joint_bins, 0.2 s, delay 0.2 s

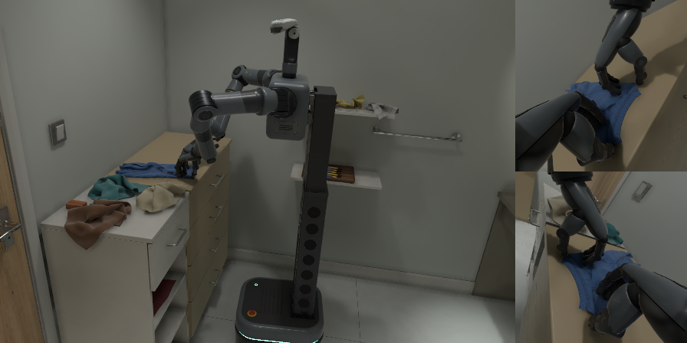R joints 76 62 -119 111 -3 -22 98, 501 -92 968, 4 4 -100, 78 63 5, 37, tips 17 20 124, 26 73 124, 6 73 124, -15 73 121. L joints 84 47 -125 113 3 -41 116, 490 24 968, 5 -3 -100, -89 45 -6, 36, tips 17 -21 124, 26 -73 124, 6 -73 125, -15 -73 121. Torso joints 829. Base. Camera 37 1776 1735, 6 -92 -38, -99 -9 5

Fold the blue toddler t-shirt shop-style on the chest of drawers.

128 128 128 128 128 128 128 96 128 129 128 128 128 128 128 128 128 128 128 128 128 128 128 128 128 128 128 63 128 131 129 128 127 129 128 128 128 128 130 128 128 128 128 128
